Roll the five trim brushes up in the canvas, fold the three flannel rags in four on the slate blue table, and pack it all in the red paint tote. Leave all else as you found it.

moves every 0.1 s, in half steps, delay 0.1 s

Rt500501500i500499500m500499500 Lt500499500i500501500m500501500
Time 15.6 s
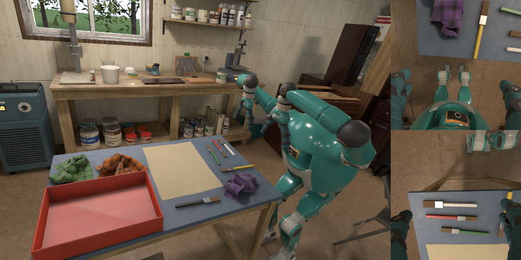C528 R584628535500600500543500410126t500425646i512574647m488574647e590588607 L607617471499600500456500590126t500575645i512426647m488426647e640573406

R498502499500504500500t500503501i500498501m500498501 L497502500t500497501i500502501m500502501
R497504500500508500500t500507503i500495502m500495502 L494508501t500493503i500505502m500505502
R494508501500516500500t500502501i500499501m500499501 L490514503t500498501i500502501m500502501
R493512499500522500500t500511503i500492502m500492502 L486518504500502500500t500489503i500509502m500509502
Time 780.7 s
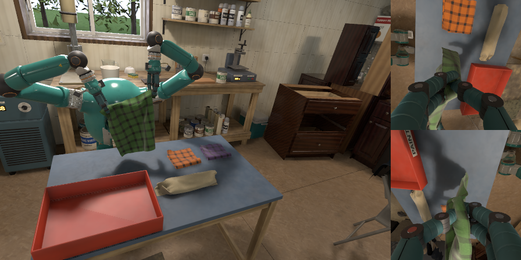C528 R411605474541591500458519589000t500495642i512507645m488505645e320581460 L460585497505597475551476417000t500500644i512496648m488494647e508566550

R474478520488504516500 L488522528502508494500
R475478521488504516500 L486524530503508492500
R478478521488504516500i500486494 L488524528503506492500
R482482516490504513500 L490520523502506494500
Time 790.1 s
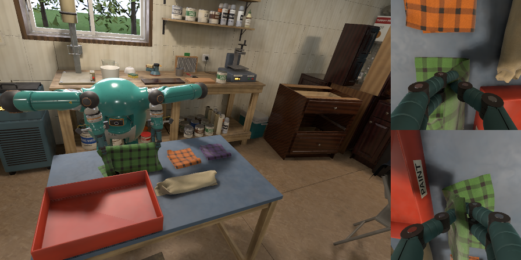C528 R415643448521597490457518589000t500495643i512507645m488505645e329595452 L469644475508598484543482411000t500499644i512496648m488494647e516589537

R488518521496500499500 L489516524496500499500
R488518521497500498500 L488518521496500499500
R488520521497500498500 L488518521497500498500
R488520521497500498500 L488520521497500498500
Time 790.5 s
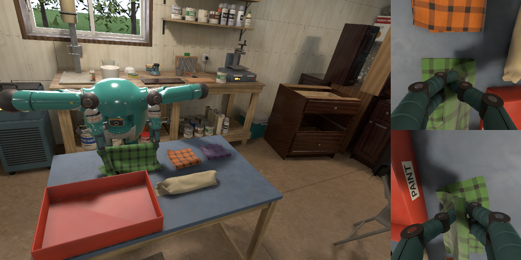C528 R412647453522597487458521588000t500495643i512507645m488505645e326595453 L467647480509598481543479412000t500499644i512496648m488494647e517590539

R488520521496500499500 L488520521
R489520520496500499500 L491520521496500499500
R489520520 L491520521
R489522520498500499500 L489522520497502498500
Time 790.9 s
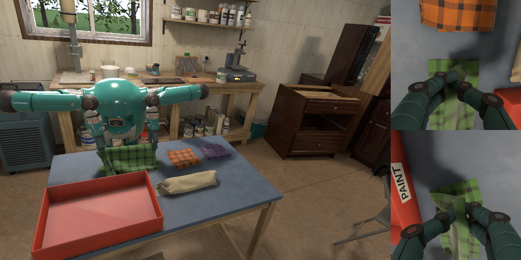C528 R410652458523596484458525587000t500495643i512507645m488505645e323596453 L464652484511597478542476413000t500499644i512496648m488494647e518591540

R489522520497500498500 L489522520497502498500
R489522520497500498500 L489522520496500499500
R489522520496500499500 L489522520
R491522518496500499500 L491522521498500499500
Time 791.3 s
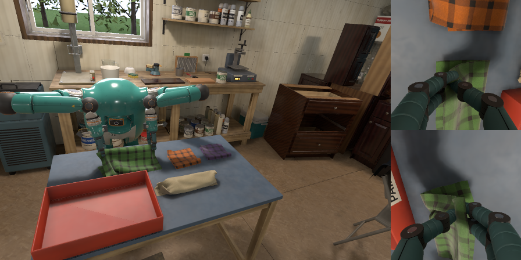C528 R407657463524595481458528587000t500495643i512507645m488505645e321598453 L462657489512596475542473413000t500499644i512496648m488494647e519593540

R491524518 L491522518497500498500e500500497
R491524518498500499500 L491522518
R491522518497500498500 L491522518496500499500
R493518515 L493520515
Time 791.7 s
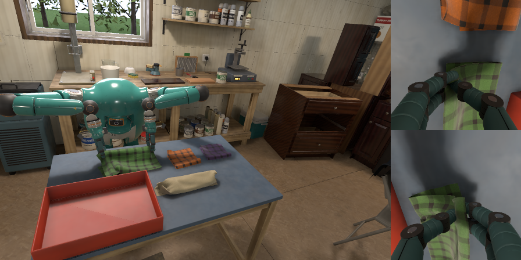C528 R405661466525595480459529586000t500495643i512507645m488505645e321600453 L460661493513596474542471414000t500499644i512496648m488494647e518593539

R495514509498500499500 L495514509
R498508503 L496508505
L499502502
hold
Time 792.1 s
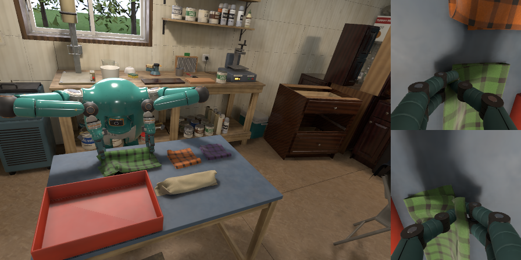C528 R404664468526594479459531586000t500495643i512507645m488505645e320601453 L459664494513595473542470414000t500499644i512496648m488494647e518595539

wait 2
R499500502t500516491 L500500500t500480487
Rt500510495i500491496m500493496 Lt500486491i500515491m500514492
R498500503t500499500i500500499m500502500e500490503 L499502504t500503498i500501496m500501497
R499502504502500501500t500490503i500506502m500508502e502490501 Lt500507501i500499498m500501499
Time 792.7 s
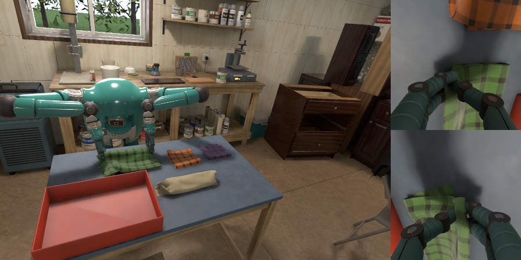C528 R404664468526594479459531586000t500495643i512507645m488506645e320601453 L459664495513595473542470414000t500500644i512496648m488494647e518595539

R499502504503500502500t500486503i500510502m500512502e503496500 L498502506503500500500t500517502i500489499m500491500
R498502506503500502500i500507502m500508502e501502498 L498502506504500501500t500514503i500493500m500494501
R497502508504500501500t500491501i500508501m500508501 L495502506506500502500t500522502i500484500m500485500
R495502509506500502500t500497500i500504500m500504500 L495502509508500503500t500507501i500494501m500494501
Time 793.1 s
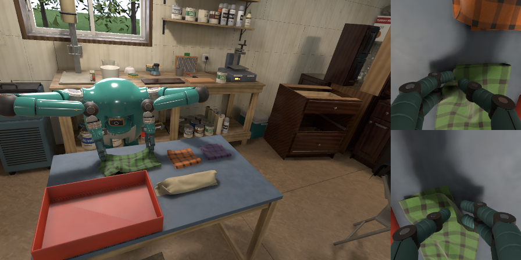C528 R404664469525595481459528587018t500481646i512516647m488517647e321600453 L458664496513596475542472413013t500516645i512486646m488487646e518595538

R494500511508500503500t500495500i500507500m500506500 L494502511508500503500t500509500i500490500m500490500
R496498512509500505500t500497500i500503500m500503500 L496500512508500503500t500503500i500495500m500495500
R496496512509500505500t500494500i500506500m500506500 L496496512509500505500t500505500i500493500m500493500
R496494512508500503500t500497500i500503500m500503500 L494492511509500505500i500496500m500496500
